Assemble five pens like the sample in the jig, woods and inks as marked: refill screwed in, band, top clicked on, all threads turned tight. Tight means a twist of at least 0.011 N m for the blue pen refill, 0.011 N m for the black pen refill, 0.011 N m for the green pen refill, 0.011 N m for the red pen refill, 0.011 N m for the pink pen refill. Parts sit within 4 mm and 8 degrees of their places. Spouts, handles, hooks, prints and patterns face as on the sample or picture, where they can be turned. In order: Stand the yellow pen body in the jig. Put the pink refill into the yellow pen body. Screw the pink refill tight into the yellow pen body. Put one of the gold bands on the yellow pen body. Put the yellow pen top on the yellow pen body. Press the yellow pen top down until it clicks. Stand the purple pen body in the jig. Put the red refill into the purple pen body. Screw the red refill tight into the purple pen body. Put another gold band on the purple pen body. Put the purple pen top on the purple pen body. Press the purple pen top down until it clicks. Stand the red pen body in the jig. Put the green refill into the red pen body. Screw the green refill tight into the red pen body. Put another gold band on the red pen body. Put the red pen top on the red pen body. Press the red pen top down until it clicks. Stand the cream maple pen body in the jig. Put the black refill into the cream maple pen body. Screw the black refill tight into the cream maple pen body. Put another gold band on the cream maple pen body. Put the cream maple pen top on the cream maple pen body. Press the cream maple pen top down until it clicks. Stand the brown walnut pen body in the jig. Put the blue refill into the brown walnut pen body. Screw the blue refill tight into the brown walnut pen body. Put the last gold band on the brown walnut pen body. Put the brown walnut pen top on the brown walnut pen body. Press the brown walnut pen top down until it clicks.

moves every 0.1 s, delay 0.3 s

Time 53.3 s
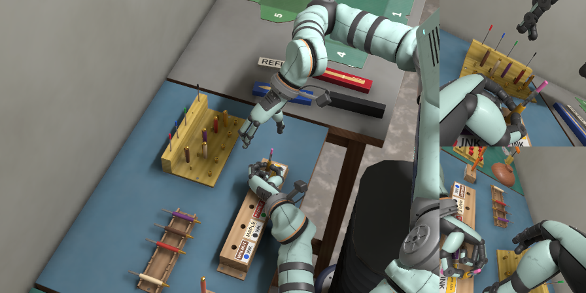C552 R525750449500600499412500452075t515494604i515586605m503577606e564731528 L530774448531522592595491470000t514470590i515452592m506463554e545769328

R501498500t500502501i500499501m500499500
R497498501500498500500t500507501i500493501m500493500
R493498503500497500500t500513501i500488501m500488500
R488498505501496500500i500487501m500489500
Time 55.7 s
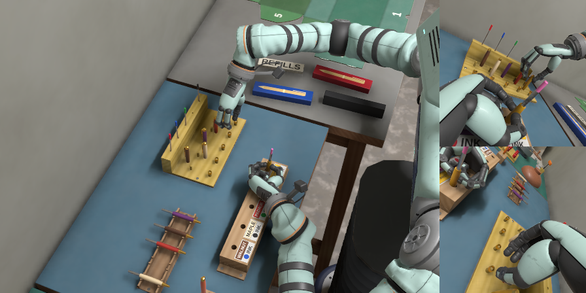C552 R508772478500600500441500419017t512524604i518554605m503554605e578753533 L530774448531522592595491470000t514470590i515452592m506463554e545769328

hold
hold
hold
hold
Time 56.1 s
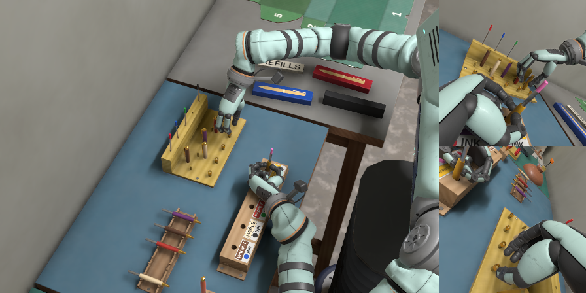C552 R508775478500600500441500419017t512524604i518554605m503554605e579756532 L530774448531522592595491470000t514470590i515452592m506463554e545769328

hold
R501498500
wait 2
R501504499
R501511499
R502513499
R502512499
R501507500
hold
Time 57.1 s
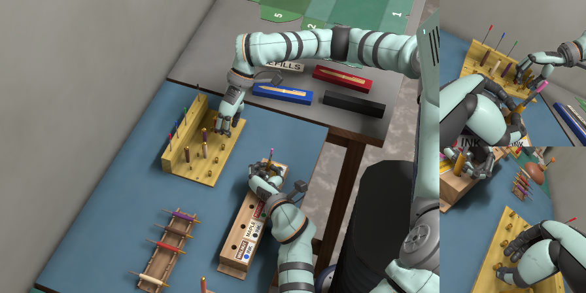C552 R508778478500600501441500419017t512524604i518554605m503554605e580757532 L530774448531522592595491470000t514470590i515452592m506463554e545769328

hold
hold
Rt500505500i500495500m500495500
hold
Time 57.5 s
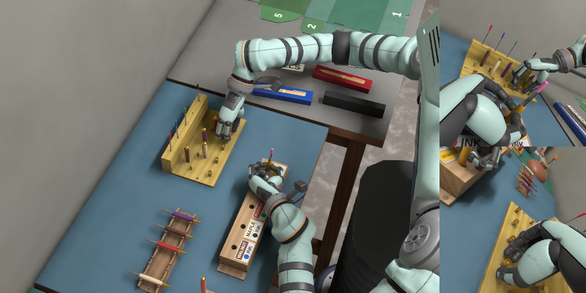C552 R508782478500600500441500419017t512524604i518554605m503554605e581759531 L530774448531522592595491470000t514470590i515452592m506463554e545769328

Rt500505500i500495500m500495500
Rt500505500i500495500m500495500
Rt500504500i500495500m500495500
Rt500504500i500494500m500495500
Rt500501500i500497500m500499500
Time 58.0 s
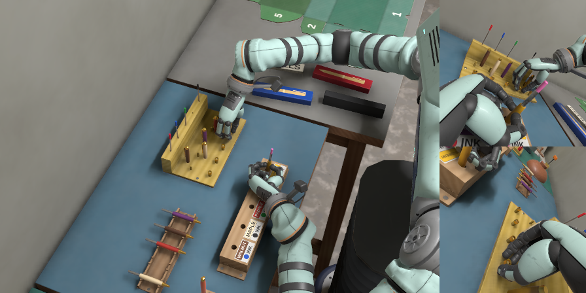C552 R508782478500600500441500419008t513528604i518549605m503550605e581759531 L530774448531522592595491470000t514470590i515452592m506463554e545769328

Rt501505498i499497498m500499499
Rt501507497
Rt500507498i500497499m500497499
Rt500505499
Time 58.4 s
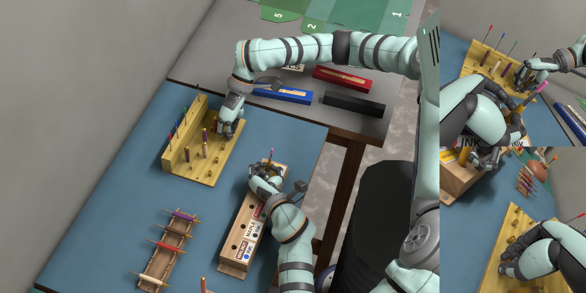C552 R508782478500600500441500419003t513530605i518545606m503546606e581759531 L530774448531522592595491470000t514470590i515452592m506463554e545769328

Ri500496499
hold
R501495499t499505499
R502489499
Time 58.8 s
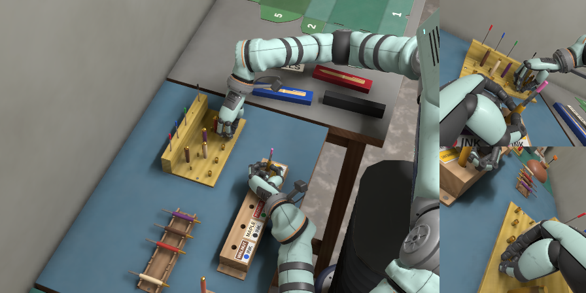C552 R508782478500600500441500419001t513532604i518545606m503546606e581759531 L530774448531522592595491470000t514470590i515452592m506463554e545769328

R502481500
R501471500
R504463493499502500500
R510459481499505501500e490482501
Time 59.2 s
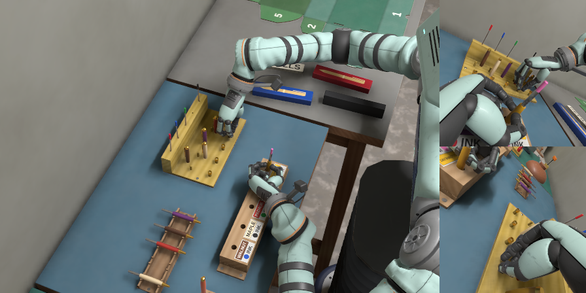C552 R508780478500600500441500419001t513532605i518544605m503546606e580758532 L530774448531522592595491470000t514470590i515452592m506463554e545769328

R515460470499509503500e489484499
R520465461498511504500t500506498m501496498e487484497
R523471458498512504500e484484494
R524474458498512503500t500507498e482483491
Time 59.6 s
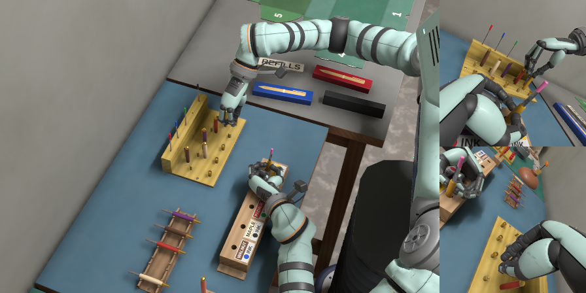C552 R510765474499600500438499422001t513532605i518544605m503546606e577750533 L530774448531522592595491470000t514470590i515452592m506463554e545769328

R527481464498509502500
R531491473498505502500
R530500482
R524505489
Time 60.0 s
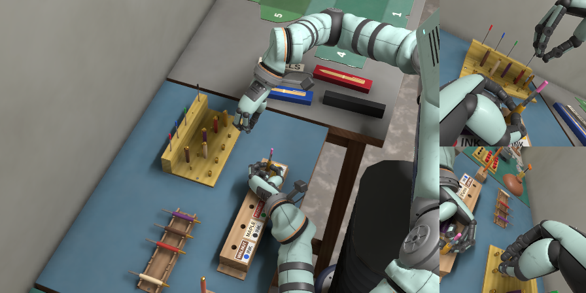C552 R519752457493600499425494434001t513532605i518544605m504546606e570742531 L530774448531522592595491470000t514470590i515452592m506463554e545769328

R516505494500500499500
hold
hold
hold
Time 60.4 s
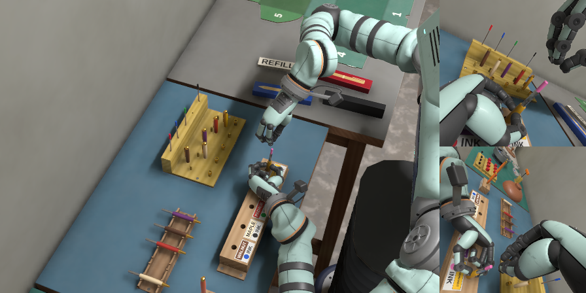C552 R530752448491600497422491438001t513532605i518545605m504546606e568739530 L530774448531522592595491470000t514470590i515452592m506463554e545769328

R501502500
R500506499500500499500
R499507499500500498500
R499506499
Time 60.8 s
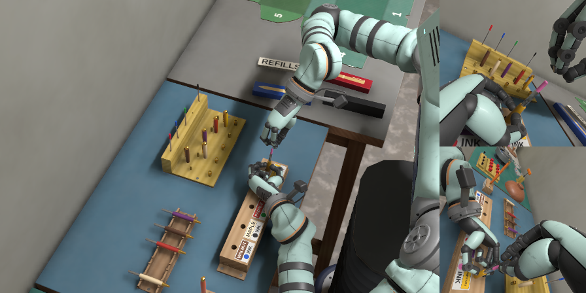C552 R532752447492600498422492438001t513532605i518545605m504546606e568739530 L530774448531522592595491470000t514470590i515452592m506463554e545769328

R500503499e500508497
hold
hold
hold
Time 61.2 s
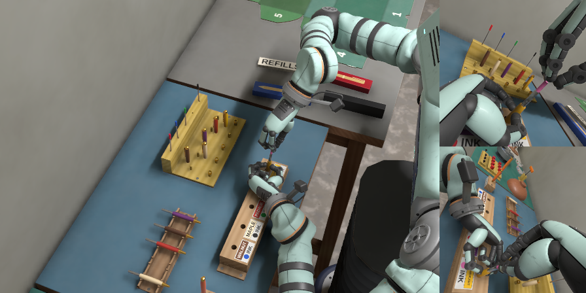C552 R531756447494600498422494438001t513532605i518545605m504546606e568741529 L530774448531522592595491470000t514470590i515452592m506463554e545769328

R502499500
R502501501
R501501500
R501501500
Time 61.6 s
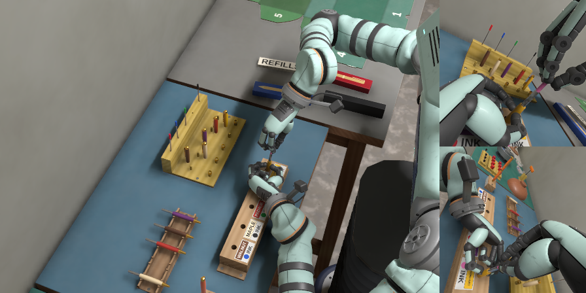C552 R531756447494600498422493438001t513532605i518545605m504546606e568742529 L530774448531522592595491470000t514470590i515452592m506463554e545769328

hold
hold
hold
R501502499
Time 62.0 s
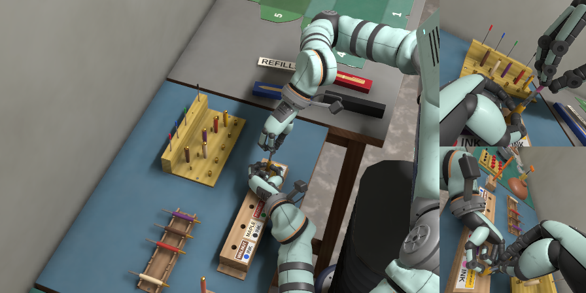C552 R531757447494600498422494438001t513532605i518545605m504546606e569743529 L530774448531522592595491470000t514470590i515452592m506463554e545769328

R501506499
R501508500501500499500
R500510499
R498512498501500498500 L501498499
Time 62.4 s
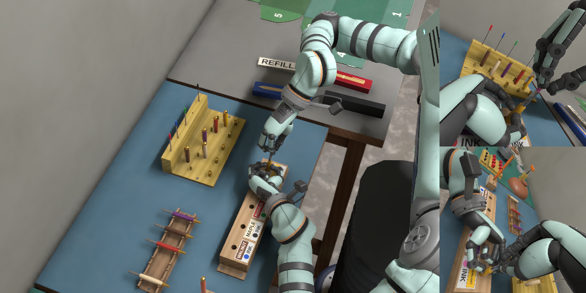C552 R531758447494600498422494438001t513532605i518545605m504546606e569744529 L530774448531522592595491470000t514470590i515452592m506463554e545769328

R498511498501500496500
R498509498501500496500
R499508499501500498500
hold
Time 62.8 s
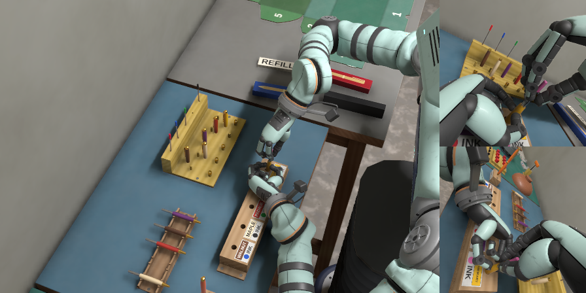C552 R530764447497600499422497438001t513532605i518545605m504546606e569747528 L530774448531522592595491470000t514470590i515452592m506463554e545769328

hold
Lt501498500
Rt499506498i500498500
Rt499504499i500499500m500498499
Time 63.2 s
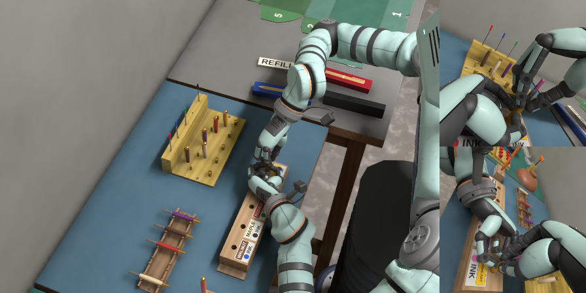C552 R530767446500600500422500438001t513532605i518545605m504545606e569748527 L530774448531522592595490470000t514470590i515452592m506463554e545769328

Rt500501500i500499500m500499500
Rt500499500i500500499m500501500
Rt500499500i500501500m500502500
Rt500499500i500502500m500502500
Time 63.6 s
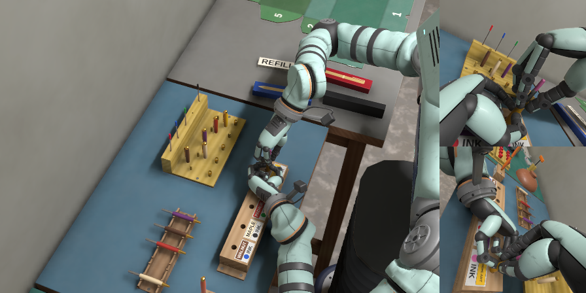C552 R530767447500600500422500438002t513531605i518545606m504545606e569748527 L530774448531522592595491470000t515470590i515452592m506463554e545769328

Rt500498500i500503500m500503500
Rt500495499i500507500m500506500
Rt500493499i500508500m500507500
Rt500496499
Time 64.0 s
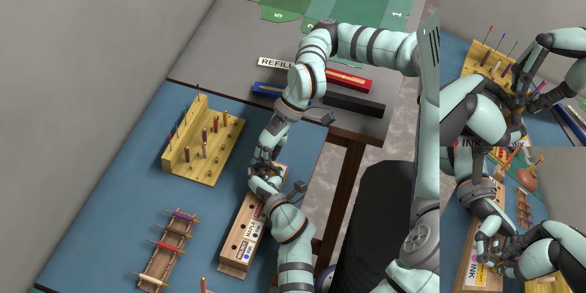C552 R530767447500600500422500438006t513529606i518546606m503547606e569748527 L530774448531522592595491470000t515470590i515452592m506463554e545769328

hold
Ri499501500
Rt500501500
R501497500
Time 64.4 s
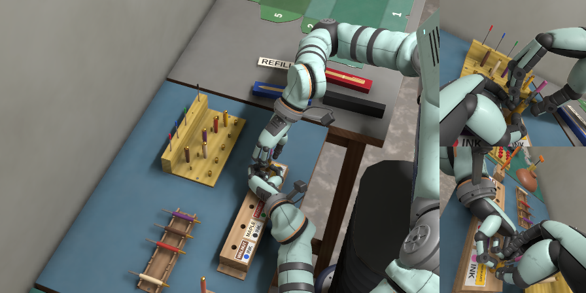C552 R530767447500600500422500438018t513523604i518554606m503554606e569748527 L530774448531522592595491470000t515470590i515452592m506463554e545769328

R501488500
R501478500e493487499
R500471500
R496470502
R482479511500497500500
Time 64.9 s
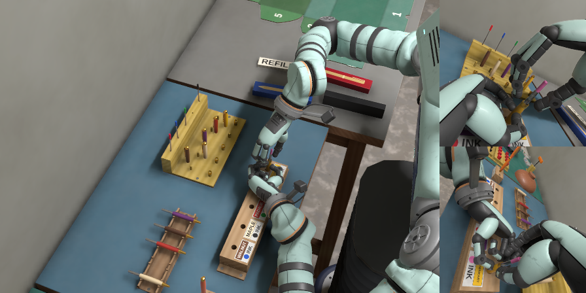C552 R530764447500600500422500438018t513524604i517554606m503555606e569746527 L530774448531522592595491470000t515470590i515452592m506463554e545769328

R469490521500492500500
R471499532500481500500e510515504
R479504539500471500500e513518506
R485506542500467500500e510513505
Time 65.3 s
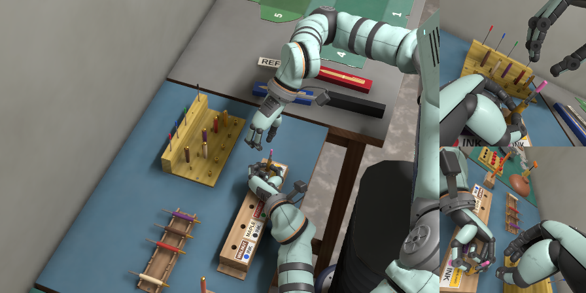C552 R524754450500600500424500435018t513524604i517554606m503555606e566739528 L530774448531522592595491470000t515470590i515452592m506463554e545769328

R488506542501466501500e504506501
R488506541501465501500e498499498
R488507539501466501500e492493495
R488510536501470501500e488492492
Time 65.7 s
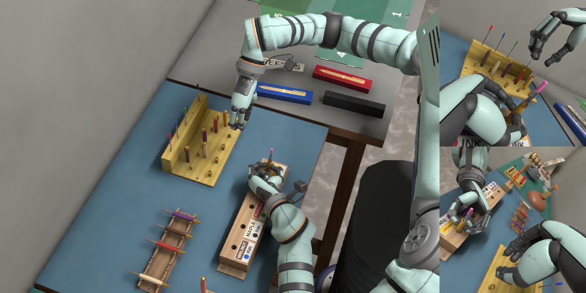C552 R514756467501600500459500409018t513524604i517554606m503555606e571744531 L530774448531522592595491470000t515470590i516452592m506463554e545769328

R488514531501475500500
R491517519501484500500
R494516508
R498509501
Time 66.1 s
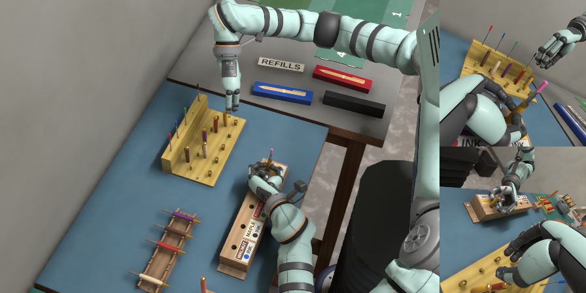C552 R508761484500600499505499400018t513524604i517554606m503555606e569743529 L530774448531522592595491470000t515470590i516452592m506463554e545769328

R501502499
hold
hold
R502504500501495500500
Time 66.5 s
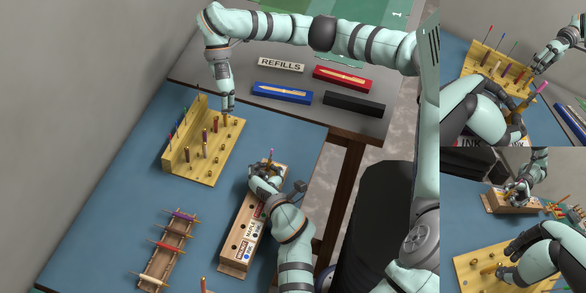C552 R505767488500600499515499401018t513524604i517554606m503555606e566744526 L530774448531522592595491470000t515470590i516452592m506463554e545769328

R502509500501491500500
R501510500500493500500
R501510500
R502510500
